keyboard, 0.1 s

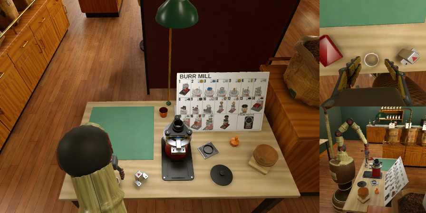R -245 1016 443, 1 100 0, 100 -1 1, 79. Base. Camera 1084, -1 75 67, 100 1 0

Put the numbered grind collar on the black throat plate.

> f1
